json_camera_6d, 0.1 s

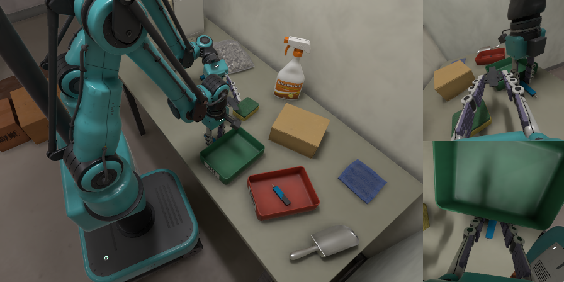R 14 -3 1007, 1 59 81, -73 56 -39, 38. L 68 -146 990, 38 87 -32, -92 32 -23, 40. Camera 1583, -1 -59 -81
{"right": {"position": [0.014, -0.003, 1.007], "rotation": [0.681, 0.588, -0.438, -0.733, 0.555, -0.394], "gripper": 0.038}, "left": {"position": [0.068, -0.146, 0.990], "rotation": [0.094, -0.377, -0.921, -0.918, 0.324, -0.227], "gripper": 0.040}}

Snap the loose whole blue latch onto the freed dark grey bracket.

{"right": {"position": [0.014, -0.003, 1.007], "rotation": [0.680, 0.588, -0.438, -0.733, 0.555, -0.394], "gripper": 0.000}, "left": {"position": [0.068, -0.146, 0.991], "rotation": [0.093, -0.377, -0.921, -0.919, 0.324, -0.225], "gripper": 0.030}}
